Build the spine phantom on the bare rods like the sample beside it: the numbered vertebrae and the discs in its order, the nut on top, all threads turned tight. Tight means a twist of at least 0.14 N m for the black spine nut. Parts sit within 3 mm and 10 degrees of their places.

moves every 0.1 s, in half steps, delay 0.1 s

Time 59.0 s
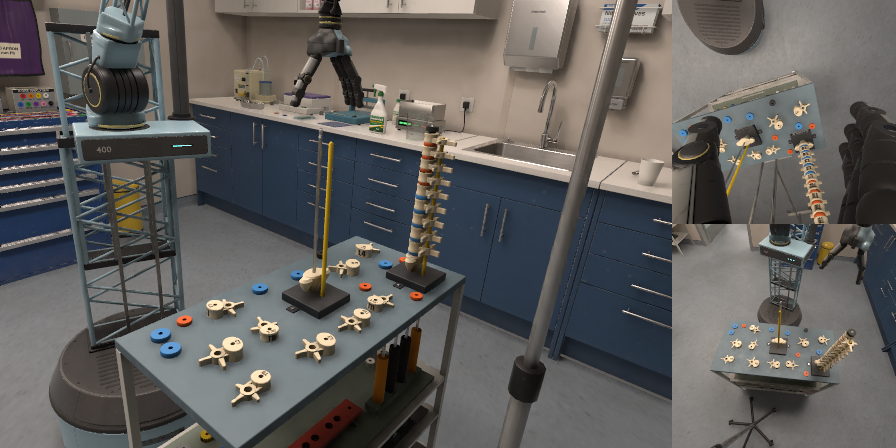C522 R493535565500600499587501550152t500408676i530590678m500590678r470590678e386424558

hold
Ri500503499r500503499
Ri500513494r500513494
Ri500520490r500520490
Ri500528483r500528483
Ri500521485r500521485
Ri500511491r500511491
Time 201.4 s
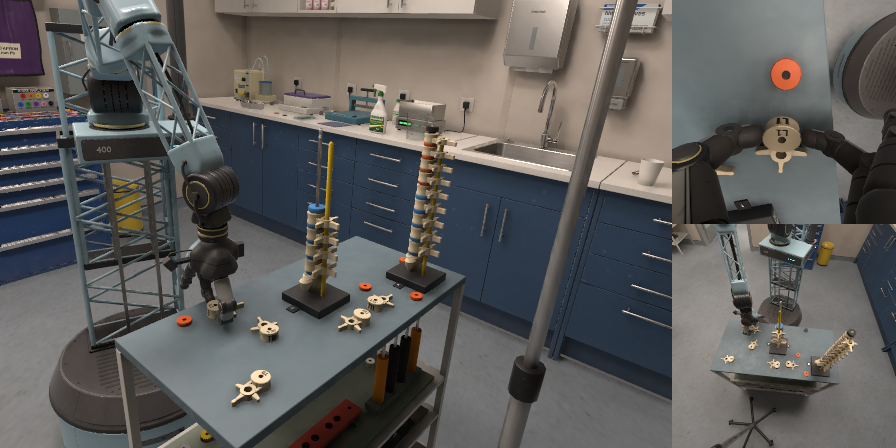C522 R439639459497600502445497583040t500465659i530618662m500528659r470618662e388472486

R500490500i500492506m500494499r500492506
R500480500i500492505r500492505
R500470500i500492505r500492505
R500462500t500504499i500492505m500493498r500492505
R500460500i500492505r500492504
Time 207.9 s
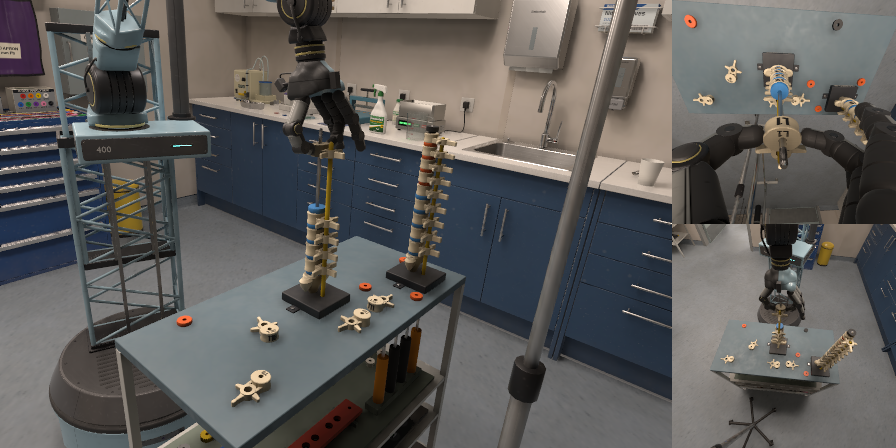C522 R492554480519598490565495576039t500466658i530595676m500528660r470595676e388433534

R500536500480500477500
R499536502482502477500
R498540499481502479500
R499546502485500482500
R499556502489500488500
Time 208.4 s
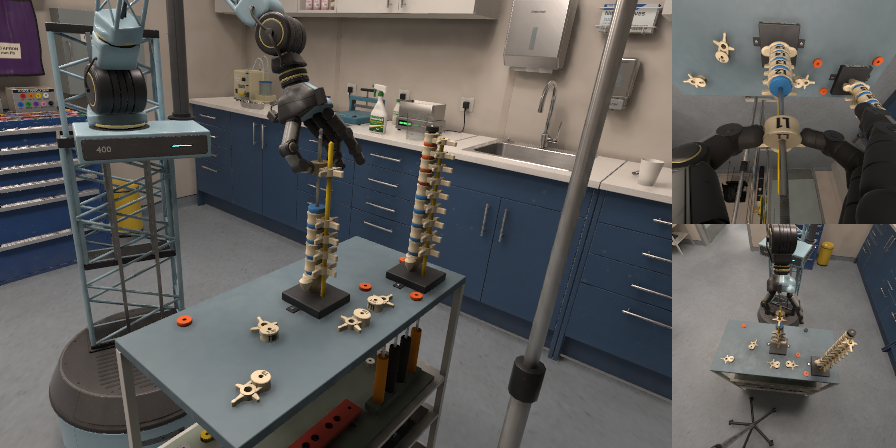C522 R492564480537590474565495576039t500466658i530595676m500528660r470595676e389430540

R498564499
R500560500
R498550499500500500500
R499534502
R498520499
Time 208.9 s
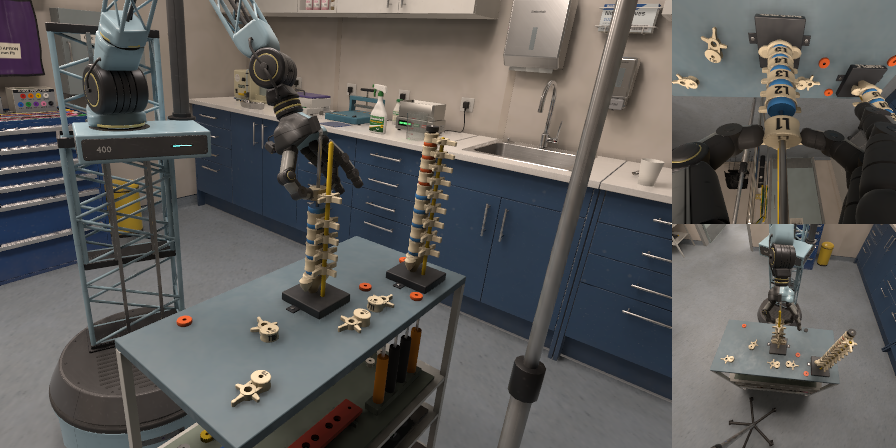C522 R492578480540587472564495576039t500466658i530595676m500528660r470595676e397434539

R498508499
hold
hold
R499500502
Rt500503499m500494497
R500502500t500501500m500498499
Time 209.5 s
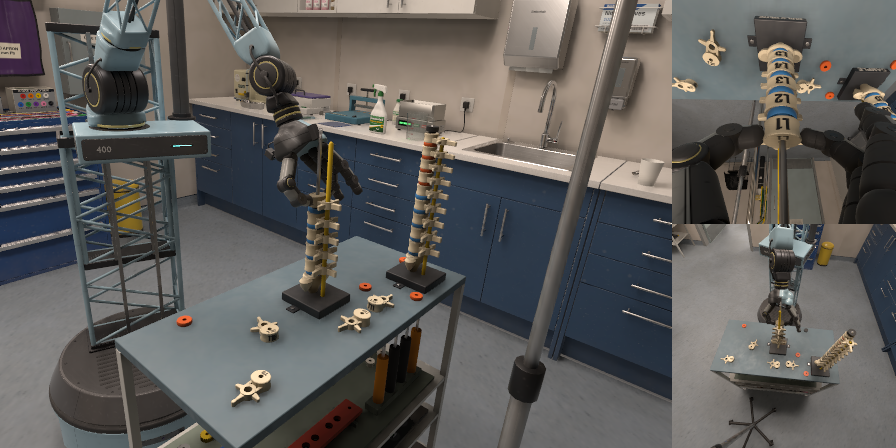C522 R493580480540587472564495576039t500466658i530595676m500528660r470595676e398435539

Rt500499500m500501500
R502502501
Rt500499500m500501500
R500500500t500499500
R497498501t500497500m500503500
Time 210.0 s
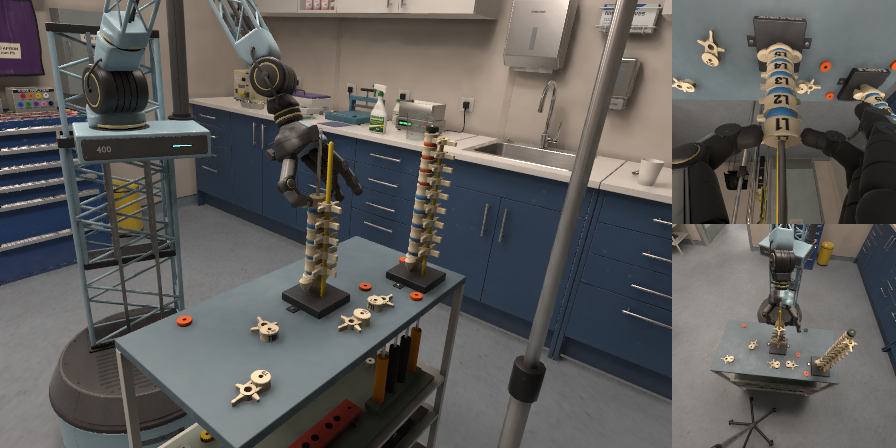C522 R493580480540587472564495576043t500464658i530595676m500530660r470595676e398435539

R492494506t500496501m500503500
R483488513
R470478528t500500499i500514492m500502500r500515492
R461470542502500501500t500502499i500517491r500520489
R470468566501500503500i500517490r500523485
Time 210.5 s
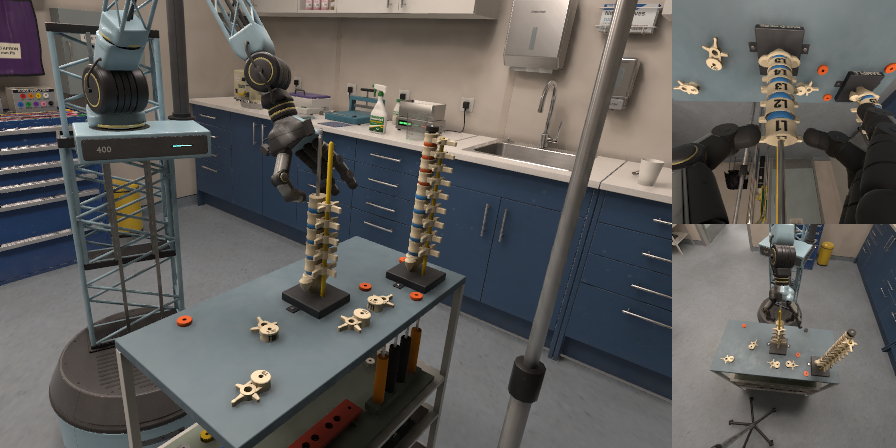C522 R487576485540587472564495576048t500462658i530605671m500533660r470606671e393431543

R489474587503500503500i500515490m500501500r500515489
R522488602504500506500i500513490r500511492
R548498599506500508500i500510492r500506495
R568506581513500519500r500504497
R578514563522502530500
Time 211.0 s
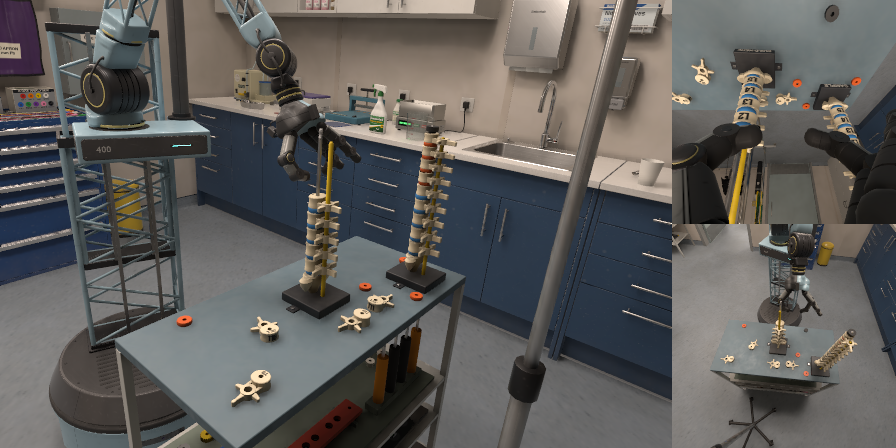C522 R494573508534591476565496576048t500463658i530623658m500534660r470624658e396429555

R577522535528500538500e582558453
R570530516528498538500i500501499e598570458
R566532504528496536500e605580467
R561542488521482532500e601588465
R559556473515464526500e599596467
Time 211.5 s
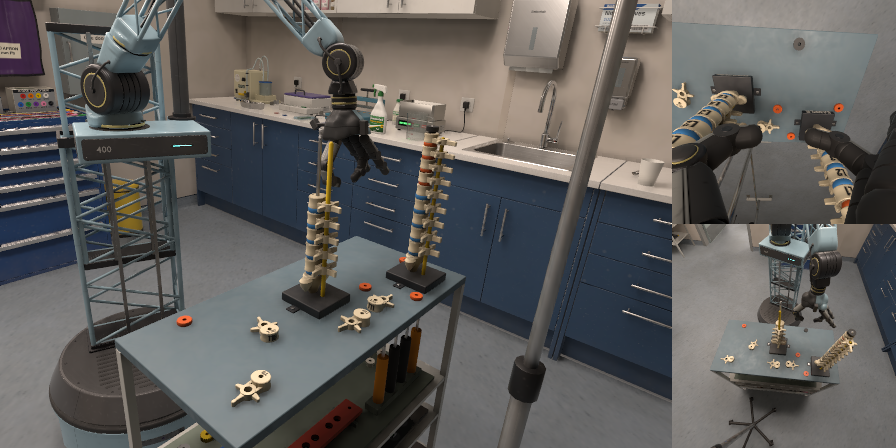C522 R511580513503600498562500578048t500463658i530625657m500534660r470625657e419446545

R552572462508450515500e583592464
R544582453503446503500e560582456
R534594448499456496500
R525602447498472493500
R519610456498486493500
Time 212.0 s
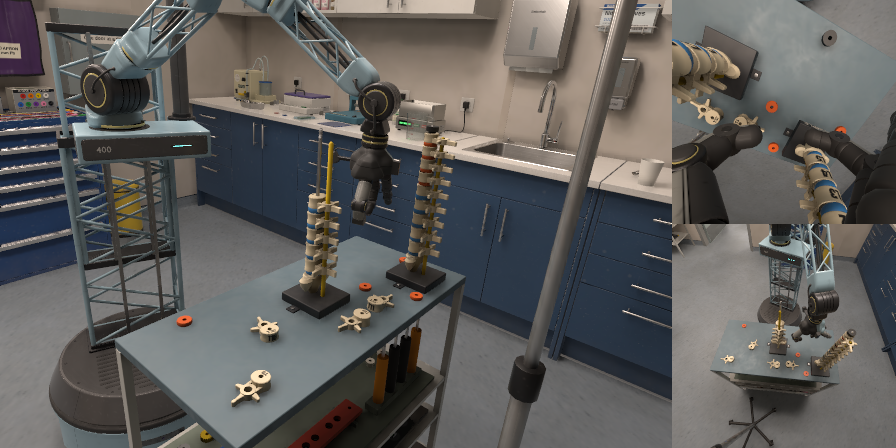C522 R522602501496600502528500596048t500463658i530625657m500534660r470625657e435468534

R514612464
R508602475497500495500
R505586485497502495500
R500560494
R499536497
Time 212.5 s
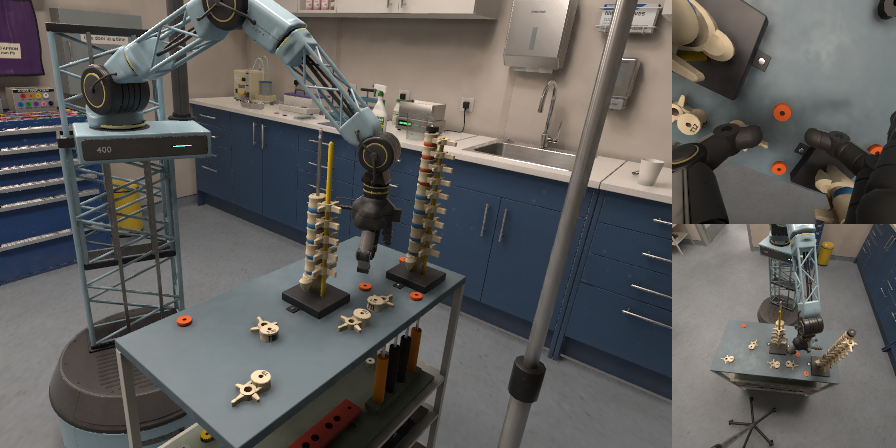C522 R524626495499600501526500597048t500463658i530625657m500534660r470625657e442484527

R498518499
hold
hold
hold
R500512500
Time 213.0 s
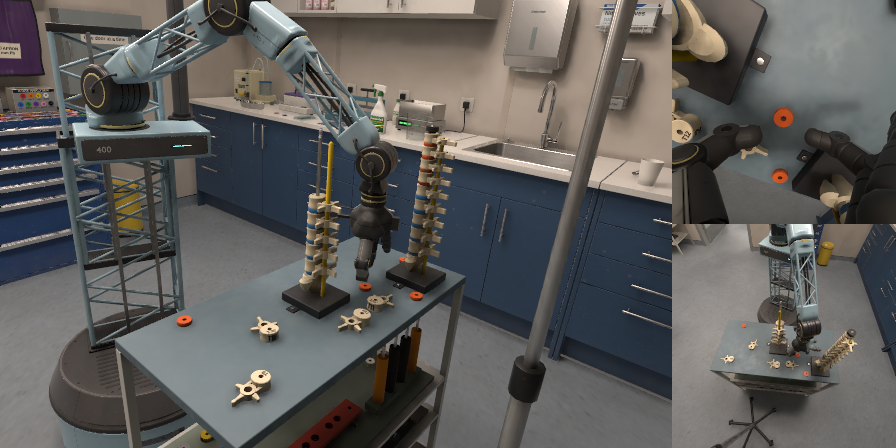C522 R524629495500600500526500596048t500463658i530625657m500534660r470625657e442485527

R500526500t500504500m500496500
R500540500t500505500
R501544498m500496500
R500538500e514524502
R500524500t500503500i500499501m500497499r500499500
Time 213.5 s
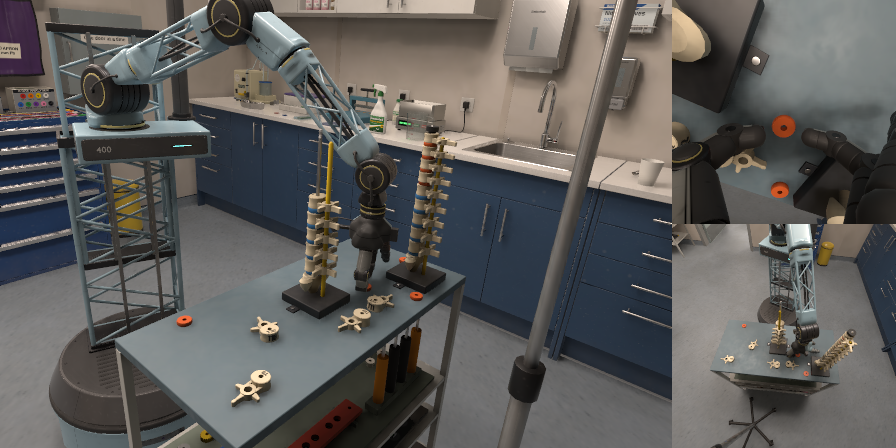C522 R524637495499600500526500596040t500467658i530625657m500530660r470625657e445491526

Rt500501500i500501500m500499500r500500499
Rr500501499
hold
Ri500499501
Rt500501500m500498500
Rt500505500m500495500
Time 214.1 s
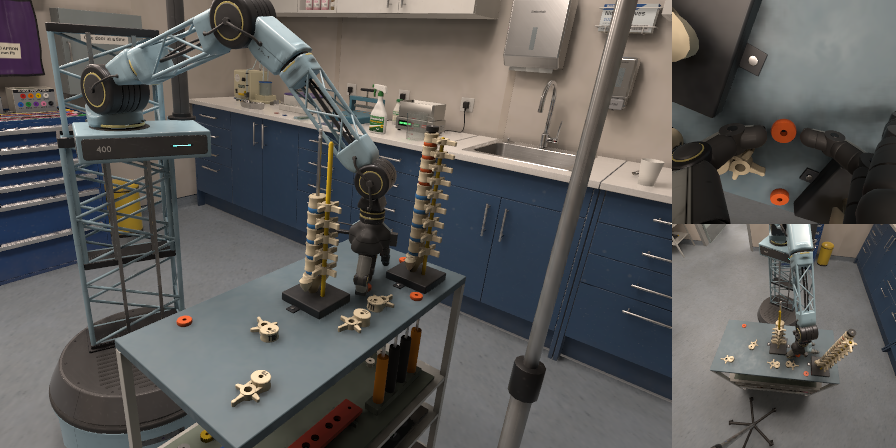C522 R524639495500600500526500596037t500468658i530624657m500529660r470625657e446492526

Rt500508500m500492500
Rt500511500m500490500
Rt500500499m500498499r500499501
Rt500500499i500497503m500496498r500494505
Rt500500498i500493506m500496497r500493506
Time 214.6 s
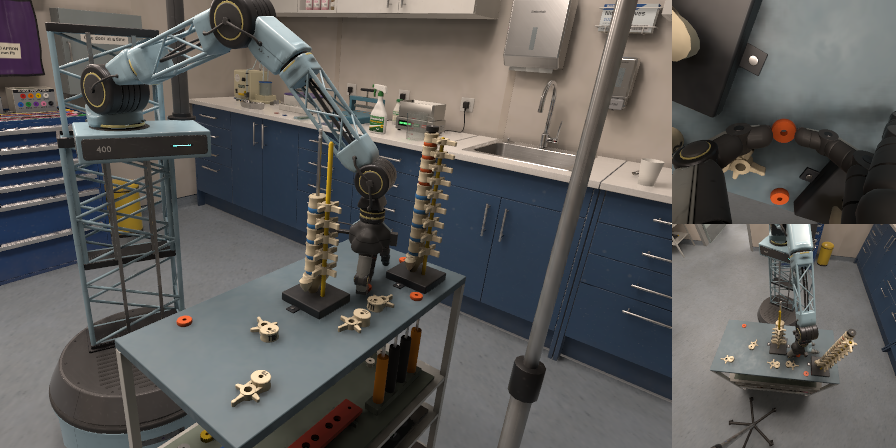C522 R524638495500600500526500596024t500474658i530624657m500522660r470624657e446492526

Rt500502499i500491508m500496499r500493506
Rt500503499i500492506m500496499r500492506
R500498500i500493505r500492506
R500496500t500504499r500492506
Rm500495498r500492505
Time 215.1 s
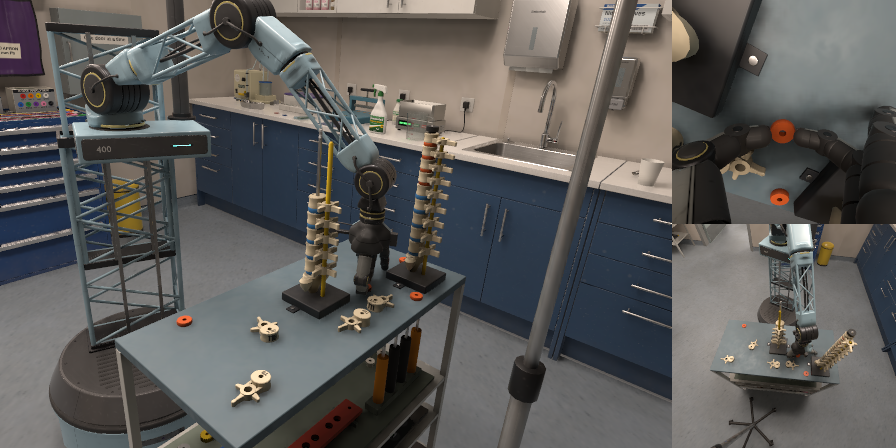C522 R524638495500600500526500597024t500474658i530610669m500521660r470613667e446491526

R498496499i500502499r500495503
R498490499
R500480500r500496502
R500468500
R500460500r500496502
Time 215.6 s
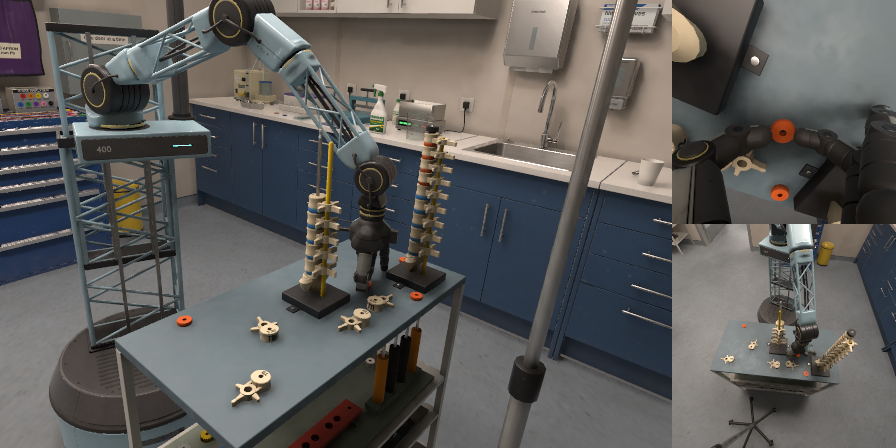C522 R524635495500600500526500596024t500474658i530609670m500521660r470605671e444489527

R501460498r500496502
R500470500
R498484499
hold
hold
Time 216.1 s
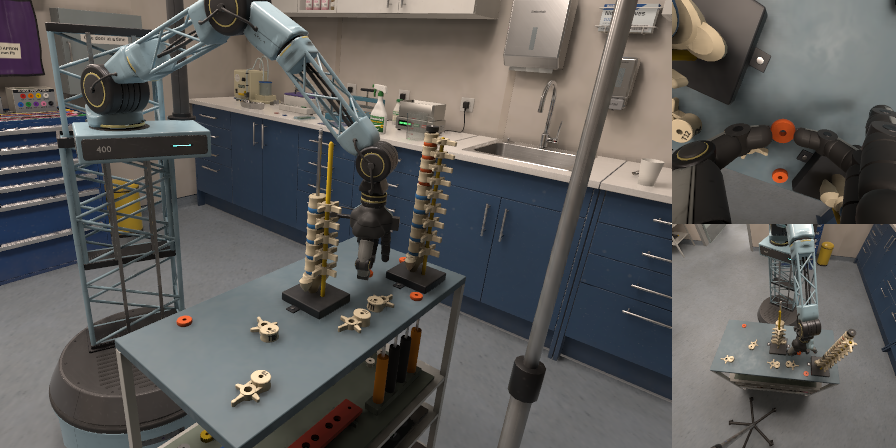C522 R524628495500600500526500596024t500474658i530609669m500521660r470601673e442485527

hold
R500486500
R500466500
R499434502501500504500
R495410503501500509500
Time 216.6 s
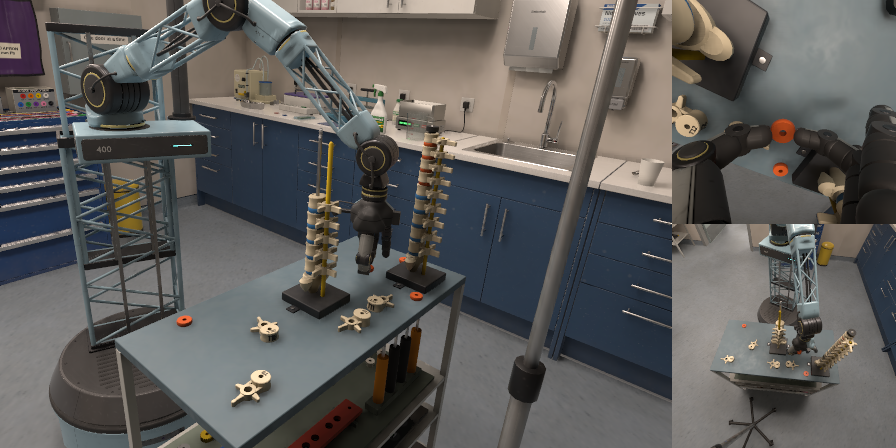C522 R524622495499600500526500596024t500474658i530609669m500521660r470601674e441481528

R494388504504500514500
R489378507507500519500
R488374511507500523500e493474523
R487374513508500528500
R489374513507506525500
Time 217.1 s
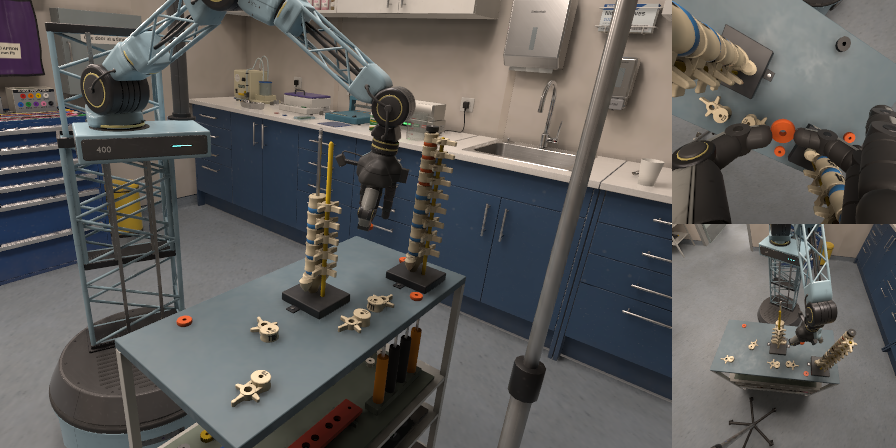C522 R521591498483598505526500596024t500474658i530609669m500521660r470601674e437472533

R491374508505512523500
R489374503505518516500
R487374500505524510500
R482374492501526503500
R476374488499526496500
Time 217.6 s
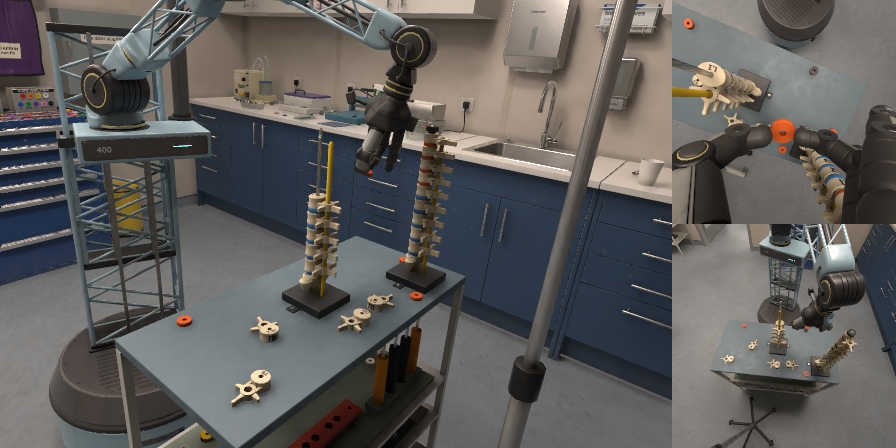C522 R518559499475596512542500591024t500474658i530609669m500521660r470601674e433465535

R470376482497526491500
R462382475494524486500e431422518
R448392464492516480500e417414524
R436408458490508480500
R425444446489504482500
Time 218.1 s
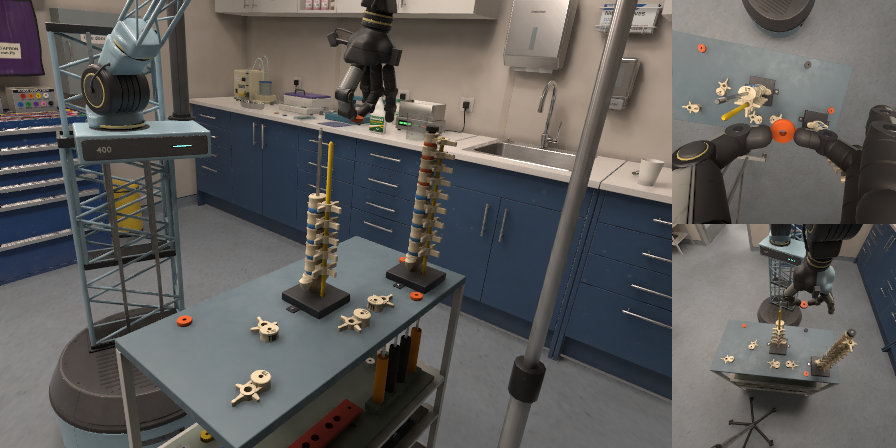C522 R506531491490599509556498583024t500474658i530609669m500521660r470601674e413445539

R422484443490502484500
R432522451494500487500
R448542464494500492500
R471544480
R490532493498500499500
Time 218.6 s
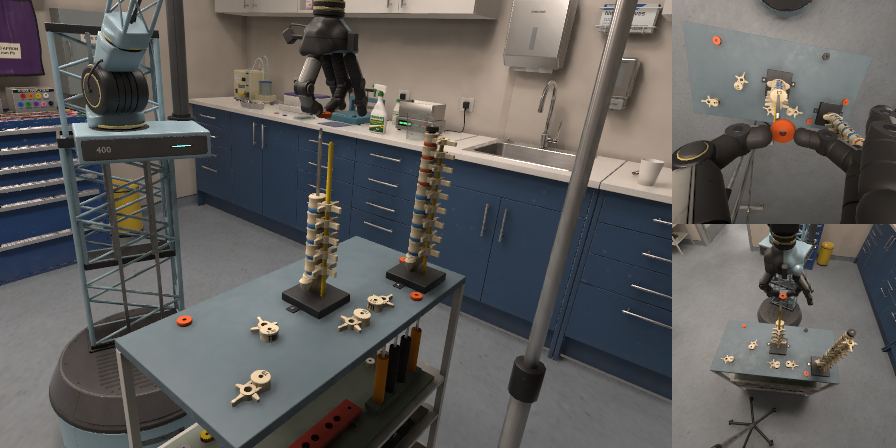C522 R491535481500600503557497582024t500474658i530609669m500521660r470601674e400435540

R497514497
R498504499
hold
hold
R500502500
R500506500
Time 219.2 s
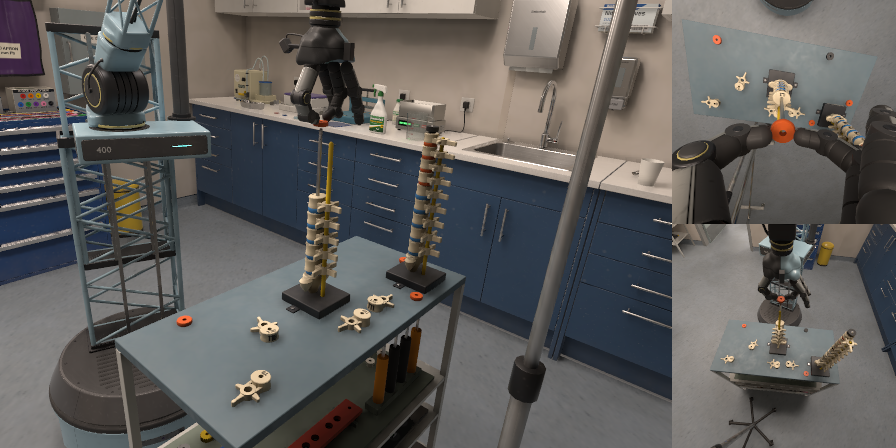C522 R491537480500600503557498582024t500474658i530609669m500521660r470601674e400436540

R500510500
R500510500
R500510500
R500510500
R500510500
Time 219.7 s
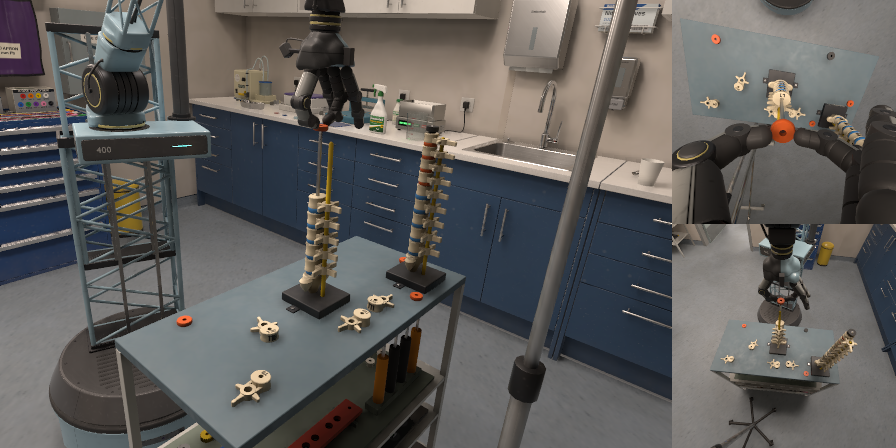C522 R491540480500600503557498582024t500474658i530609669m500521660r470601674e400436540

R500510500
R498508499
hold
hold
hold
